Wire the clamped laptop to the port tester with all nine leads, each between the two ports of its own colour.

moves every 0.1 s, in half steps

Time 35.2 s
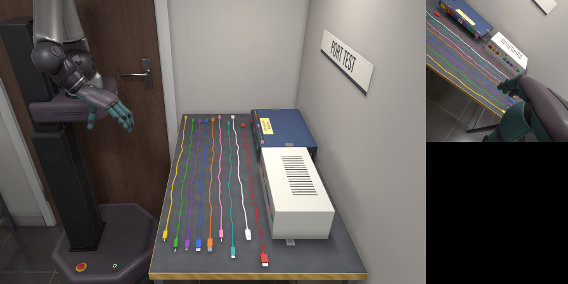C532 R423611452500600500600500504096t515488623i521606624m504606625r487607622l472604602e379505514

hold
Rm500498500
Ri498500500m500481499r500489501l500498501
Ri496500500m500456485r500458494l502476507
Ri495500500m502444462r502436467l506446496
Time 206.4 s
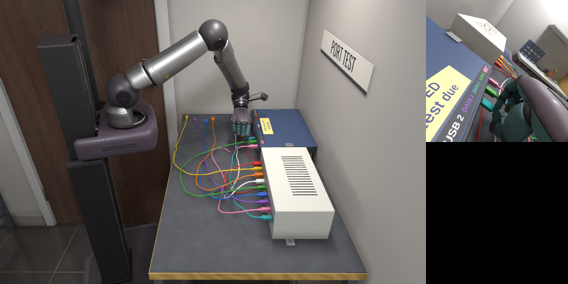C532 R531668521500595469500469405000t517537607i519552608m506544569r490540561l479540556e498562513

Rm500500497r500500497l500500498
Rt501507496i501494496m500500497l500500498
R500494500t502511494i502491494m500500497r500501498l500500498
R502492502500502500500t502513492i502489492l500501498
R508490501502504500500t503514492i503488492m500501498r500501499
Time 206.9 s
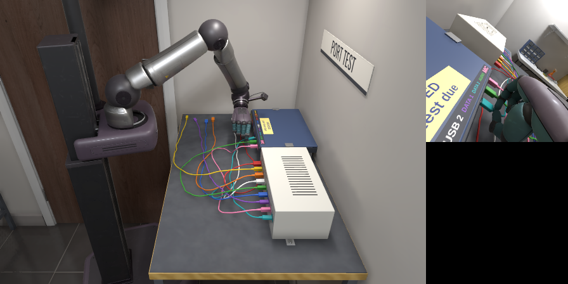C532 R530667521500595469500469405000t517537607i519552608m507544565r490541558l479541552e498561513

R516492501t503515491i503487491r499501499
R522494500504502500500t503518489i503485489
R524496500t504520487i504482487m500501499r499501499
R520496498t503515490i503486490r500501499
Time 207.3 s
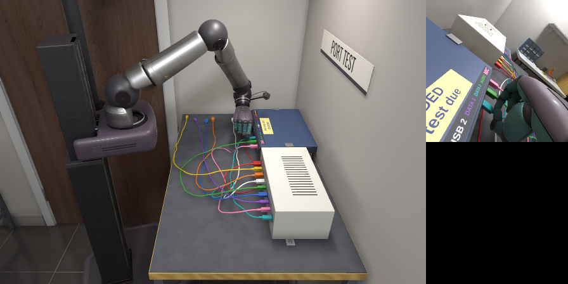C532 R532666522499595470499470405000t517541606i519550607m507545563r490542557l478541552e499562513

R520498496t503516490i503485490m500500501r500501500
Rt503516489i503485489l500500501
Rt504517489i504484489m500499502r500500501
Rt504518488i504484488
R516500497i504483487
R506502496t504519487
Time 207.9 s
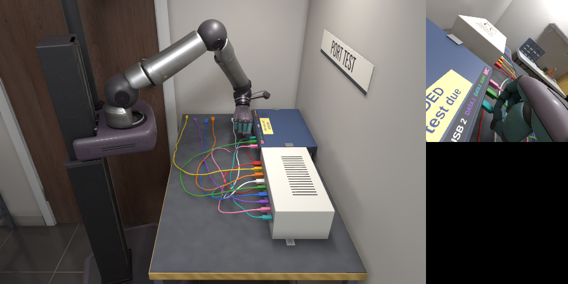C532 R532666522499595470499470405000t517541606i519551607m507544565r490542558l478541552e499562513

R496502496
R494502496t503513491i503489491m500500502r500500502l501499501
Rt501500497i500502497m500498504r500499505l501498503
Rt501491501i499511500m500500506r500497505l501498506
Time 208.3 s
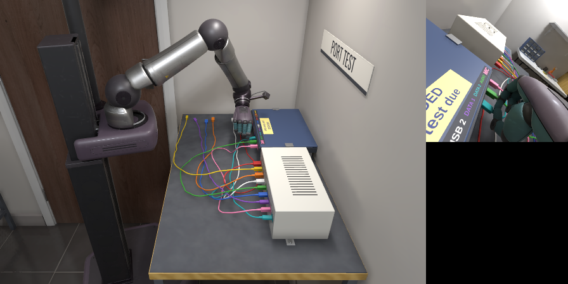C532 R532667522499595470499470405000t517541605i519551607m507544566r490542560l479540554e499561513

Rt501490502i499512501m500500504r500498506
Ri499509502m500500503l500500504
Rt500496500m499500504l500500502
R498490500
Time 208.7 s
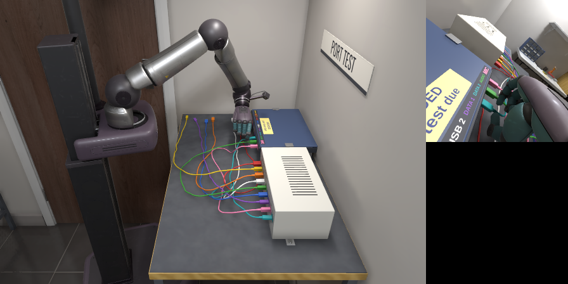C532 R531667522499595470499470405006t518532607i518562607m506543572r490540565l479539559e498561513

R496478504r500500501
R488462505502498500500
R478454506502494500500
R465462517504484500500
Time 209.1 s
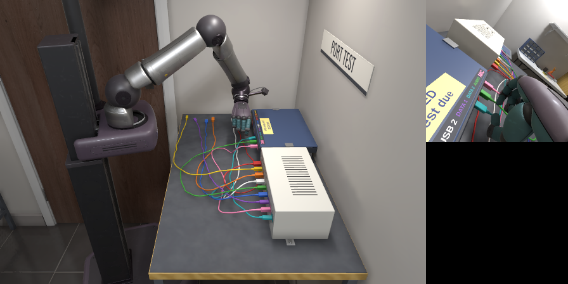C532 R530661523500596471500471404007t517531606i518563608m506543574r490540566l479539560e496557512

R454480532506470502500
R444496550508454501500
R437504561508442501500
R431508568510436503500
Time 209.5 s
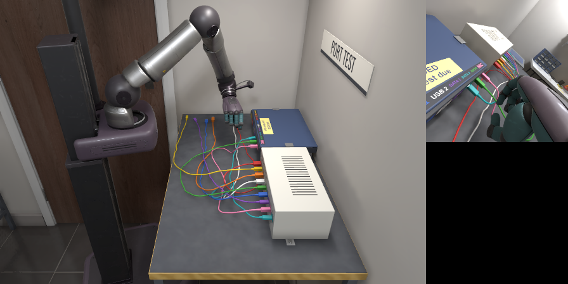C532 R521660531506597475523475406007t517531606i518563608m506543574r490540566l479539560e491551514

R427508572510434505500
R427510572510434505500
R427512572511434507500
R427514572511434507500
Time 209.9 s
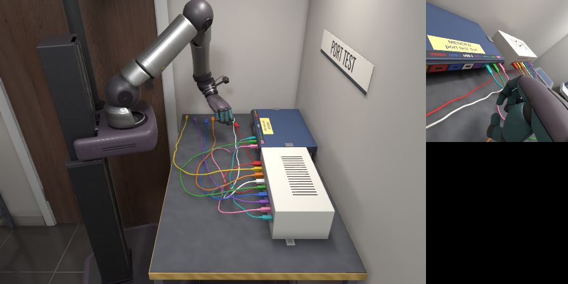C532 R509662544511598485559481421007t517531606i518563608m506543574r490540566l479539560e486547519

R429516572509434509500
R429518572509434509500e490500523
R429520572507434510500e494506523
R429524572507434512500
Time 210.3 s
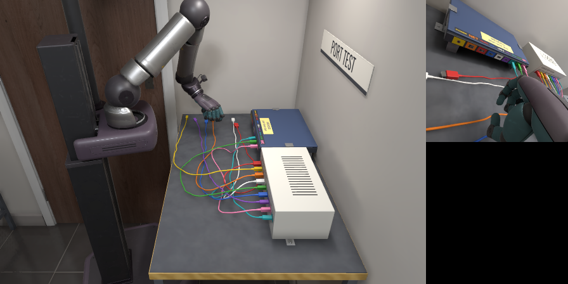C532 R497665558510599494586488450007t517531606i518563608m506543574r490540566l479539560e484546523

R429524572505434512500
R431524570505434512500
R435524565503438510500
R442520557503446510500
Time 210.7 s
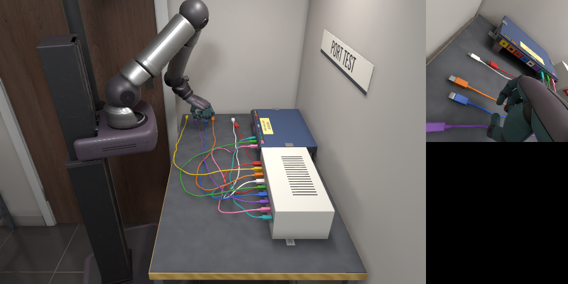C532 R485669570504600499599496488007t517531606i518563608m506543574r490540566l479539560e483548528

R452516548503456508500
R465512535502468506500
R476508522500478504500
R487504511
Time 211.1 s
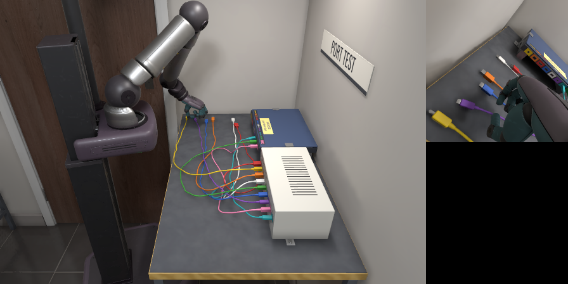C532 R478672578500600500600500510007t517531606i518563608m506543574r490540566l479539560e483550531

R494500504500494502500
hold
hold
hold
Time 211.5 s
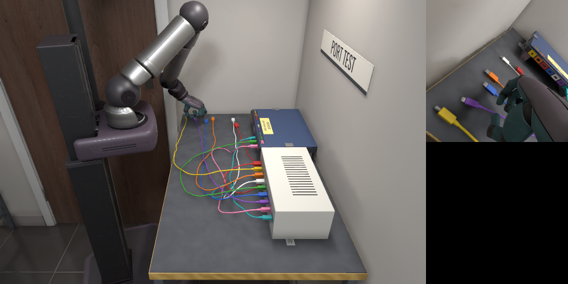C532 R477672579500600500599501513007t517531606i518563608m506543574r490540566l479539560e483550531

hold
hold
R500498498
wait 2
R505506490500494498500
R509512481500488498500
R514522471502480500500
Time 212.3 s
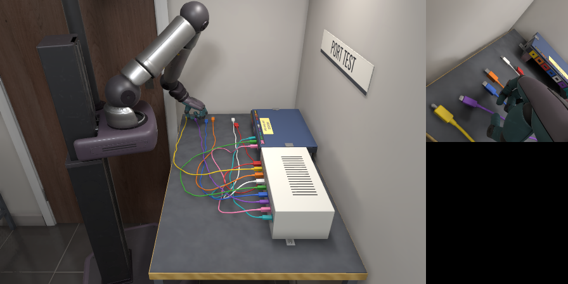C532 R478674577500600499599500517007t517531606i518563608m506543574r490540566l479539560e483550530

R515526467502476500500
R512532473502480500500
R505532490500488500500
R497524510500494500500
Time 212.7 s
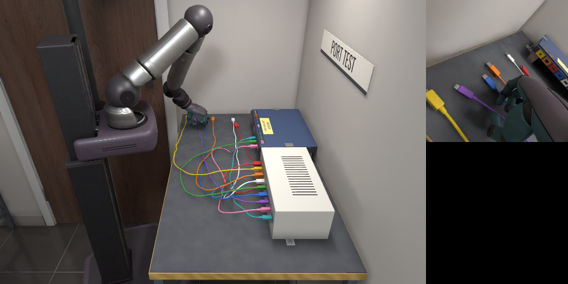C532 R480679574500600500596500527007t517531606i518563608m506543574r490540566l479539560e487553528

R490512527
R487504535e500518524
R487500537
R489500535
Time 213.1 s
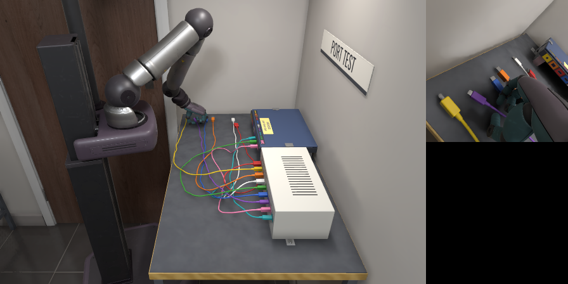C532 R479680580500600500596500528007t517531606i518563608m506543574r490540566l479539560e487556532

R488502531
R492502521
hold
Ri499500501
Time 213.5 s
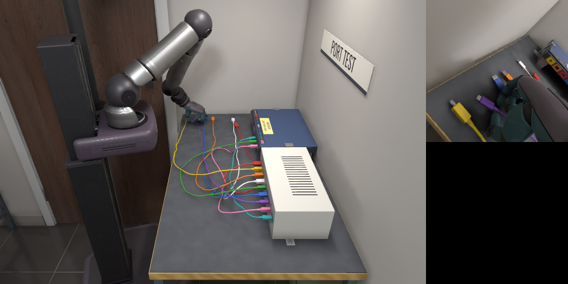C532 R478681583500600500596500528007t517531606i518562607m506543574r490540566l479539560e486557535

hold
hold
hold
R498502500t500505501i500496501
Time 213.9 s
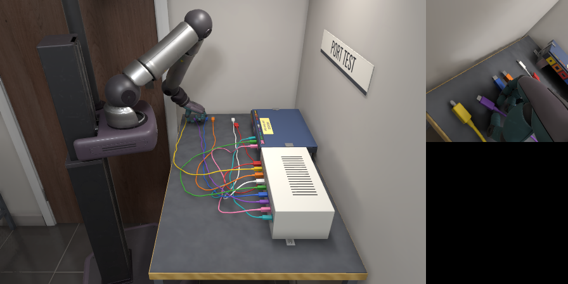C532 R478681583500600500596500528006t517531606i518562607m506543574r490540566l479539560e486557535

hold
Rt500504500i500495500
Rt500502500i501495500
Ri500495500
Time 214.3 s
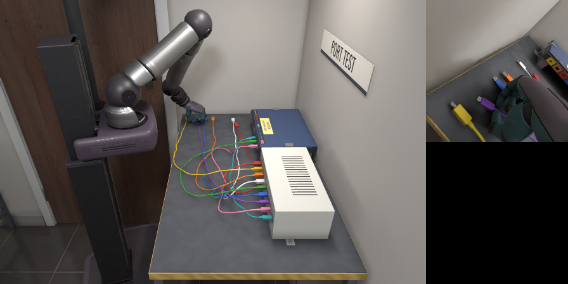C532 R478681584500600500596499528000t517536607i518558608m506543574r490540566l479539560e486557535

Rt500501500
Rt500497500i500495500
hold
Ri500495500
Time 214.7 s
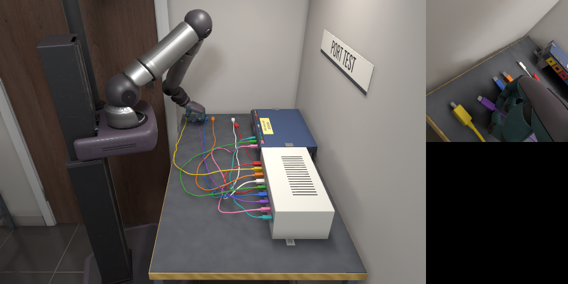C532 R478681584500600500596499528000t517534607i519555608m506543574r490540566l479539560e486557535

Rt500500499i500499500
Rt501505498i501496498m500500499r500501499l500500499
Rt501510496i501493496m500500497r500500497l501500497
Rt501511495i502490494
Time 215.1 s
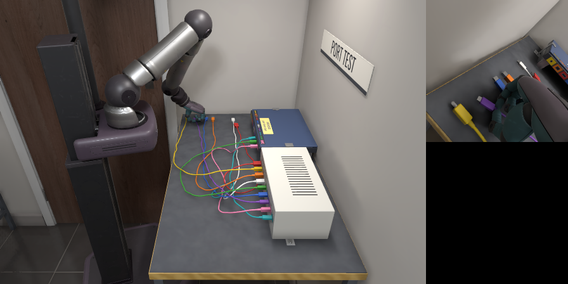C532 R478681584500600500596500528000t518538605i519553607m506543572r490540564l479539558e486557535

Rm500500497r500500497
Rt501509496m500500497r500500497l501500497
hold
Ri501491495m501500497r500500497
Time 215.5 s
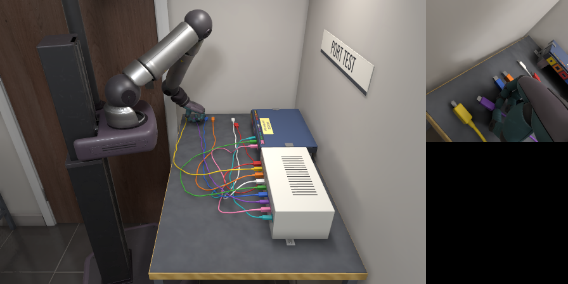C532 R478681584500600500596500528000t518538605i520553607m506543568r490540561l479539555e486557535

Rm501500497r500500497l500500498
Rm500500497l500500498
Rt500509495i500490495m500500497r500501497l500501498
R498498496t501512493i501488493m500501498
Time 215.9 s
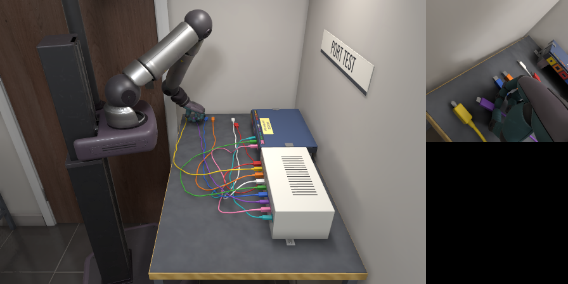C532 R477681584500600500596500528000t518538605i521553607m506543565r490540558l479540552e486557535

R498486496t501514492i501487492r500502499
R499470492500502500500i502486491m500501501r499502500l500501500
R509456485500512500500t502515491i503485491l500501501
R518452473500526500500t502516490i503484490r500501501
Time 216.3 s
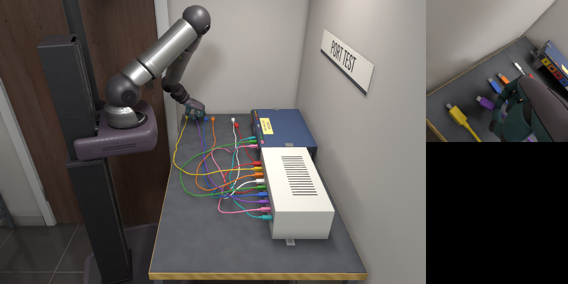C532 R478677583500600500597500526000t518538606i519552607m507544565r490542557l479541552e485554533

R531456458500542500500t502517489i503484489r500500501
R540464445500556498500t502518489i503483488
R547468436500564498500t503519488i504483487
R549470432500568498500e505482463
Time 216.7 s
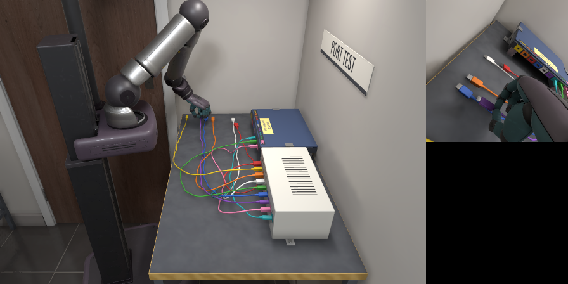C532 R485670573501600500600499491000t518538606i519552608m507544565r490542558l479541553e483548528

R551470430502570500500t503520487i504482486r500500499
R551470430502570500500
R551474432500570500500t503521486i505481485l500500499
R551478432500570498500
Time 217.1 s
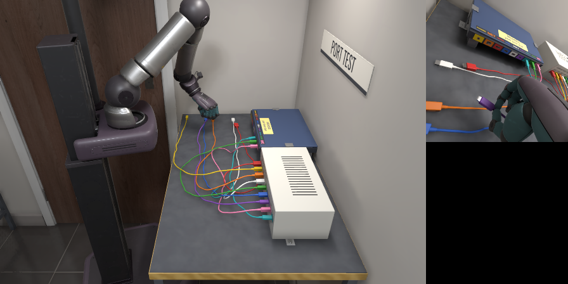C532 R494665561501600501587499451000t518539606i519552608m507544565r490542558l478541553e484545520

R551484432500570500500t503522485i505480484m500500499r500501499
R551488432500570500500
R551492432500570500500t503523484i505479483
R551498432500570498500
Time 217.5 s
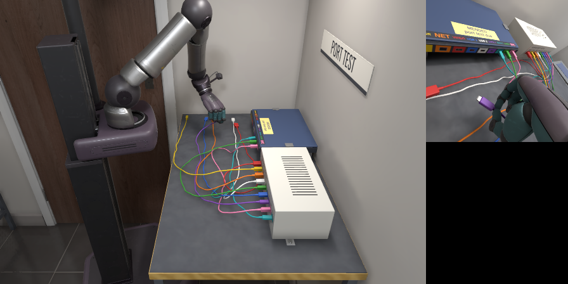C532 R504663550502600501559499419000t518539606i519552608m507544564r490543557l478541552e486544514

R551502432498570498500t504524483i506478482m500500499
R551504434498570500500t504524482i506477481r500500499l500500499
R551504434498570500500t504525481i506477480
R551504436500568500500
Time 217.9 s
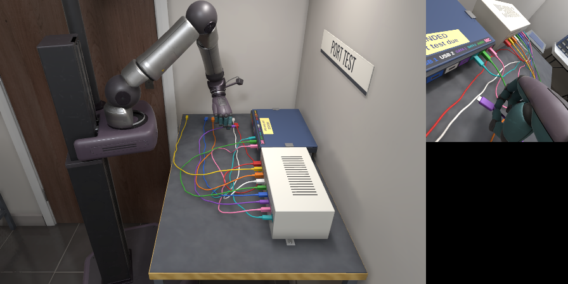C532 R513664538502600499520498402000t518539606i519552608m507544563r490543556l478541551e490547509

R554506442500558498500
R555508454500546498500
R554512470500528500500
R549514484500514500500
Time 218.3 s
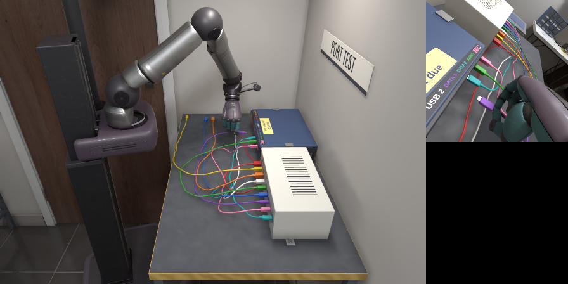C532 R523666531502600498494498400000t518539607i519552608m507544563r490543556l478541551e494551504

R534510493
hold
hold
hold
hold
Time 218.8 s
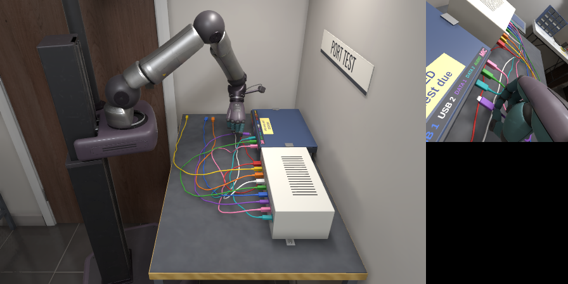C532 R526667531502600498493498400000t518539607i519552608m507544563r490543556l478541551e495553504

R504500500502494498500
R508500499506488498500
R512500499506486498500
R514498499506486500500
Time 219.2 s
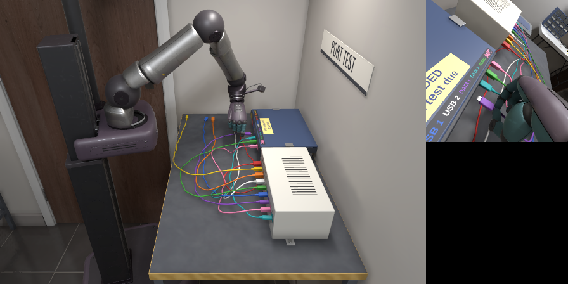C532 R527667531503600501499501400000t518539607i519552608m507544563r490543556l478541551e495553504

R514498499504490500500
R514498497
R512498497
R510500497
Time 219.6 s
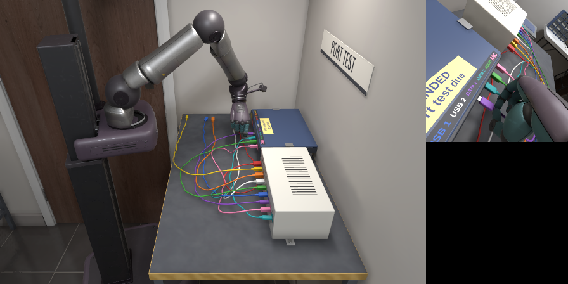C532 R530667531503600502502502400000t518539607i519552608m507544563r490543556l478541551e495553503

R508500499
hold
hold
R504498498
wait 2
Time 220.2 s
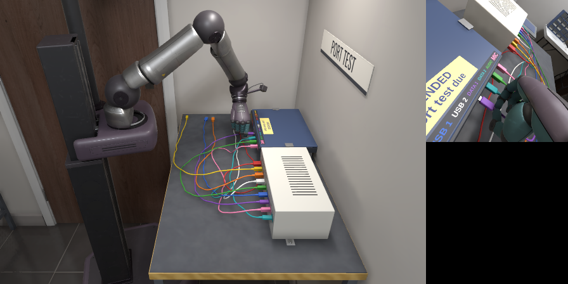C532 R530667531503600502502502400000t518539606i519552608m507544563r490543556l478541551e495553503

R506496500504500500500
R508494501508500499500
R512494501
R518496499
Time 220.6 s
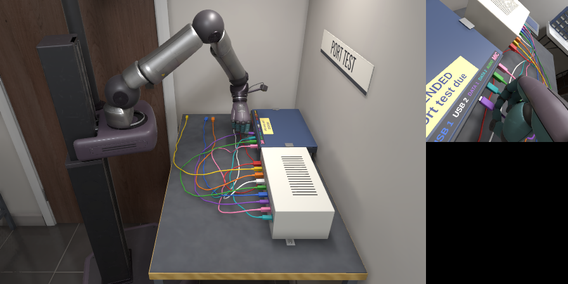C532 R531667532503600505502505400000t517539607i519552608m507544563r490543556l478541551e495553502

R524498498
R528498498
hold
Rt505525480i506476479m500501499l500501500
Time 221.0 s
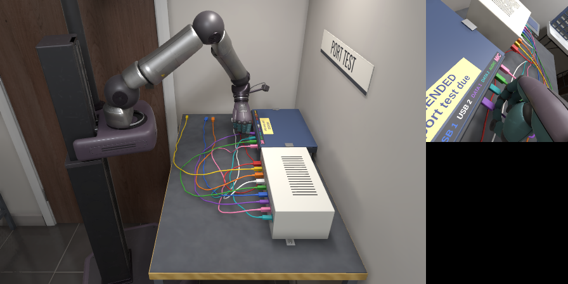C532 R532667532502600505502505400000t517539607i519553609m507544563r490543556l478541551e496553501

R520496496
hold
hold
R508498497
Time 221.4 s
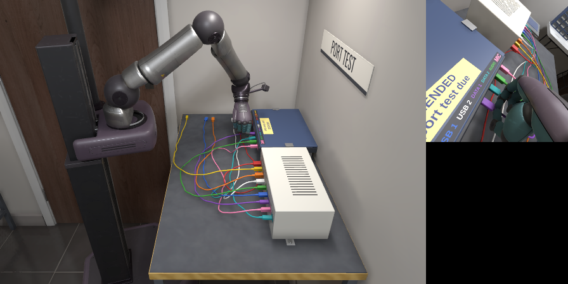C532 R532667531503600505503505400000t517539607i519553609m507545563r490543556l478542551e496553501

R496498496
R496498496502500500500t503519486i504482485m500500502r500500502l501499501
Rt501504497i501497495m500498507r500498506l501498505
R500498498t500494500i499509499m500498509r500498505
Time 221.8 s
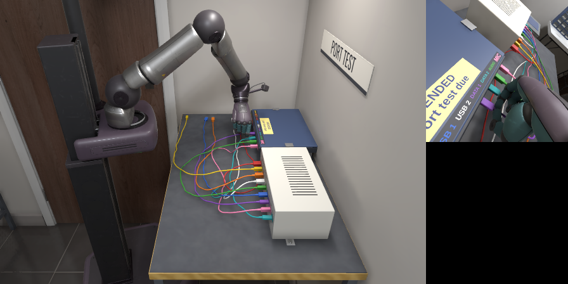C532 R532667531503600506503506400000t517539606i519553608m507544567r490541560l478540554e495553501

Rt501491500i499511499m500499509r500498507
Rt501490501i499511500l500500502
R498496498t500495500i499505500r500500504l500500502
R488480501500498500500t500499500i499500500
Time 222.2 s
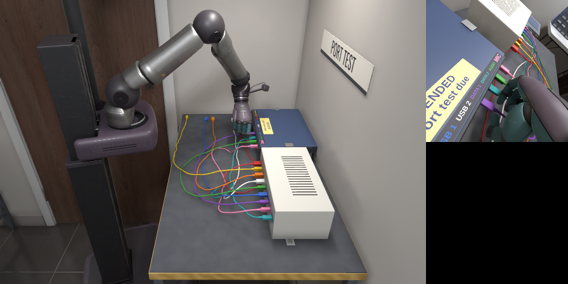C532 R532666531503600506503506400009t518530606i518564607m507544574r490540566l478540557e495552501

R480462504500494500500l500500502
R471462516500482500500t500501500i500499500
R466476531498468500500i500499500
R464492549498452500500l501499501
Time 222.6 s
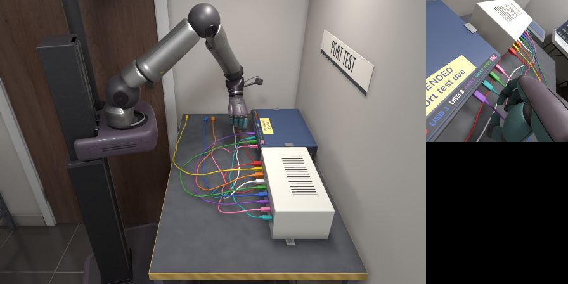C532 R527661535502600506515505401007t518531606i518563608m507544574r490540566l478540559e492548501

R462500559498440500500
R461504563496434500500
R461506565496434500500
R465508567498434500500
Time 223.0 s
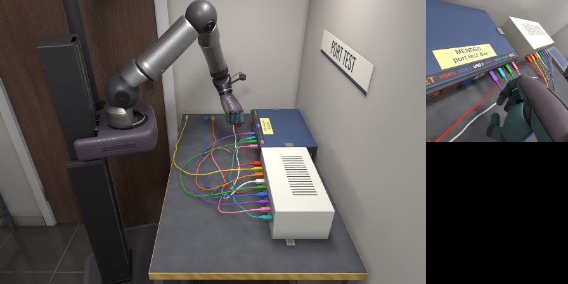C532 R520662546500600504552503414007t518531606i518563608m507544574r490540566l479539559e490546506

R471510566498432500500
R481514566498432498500
R487518565498432498500
R495522567498432498500
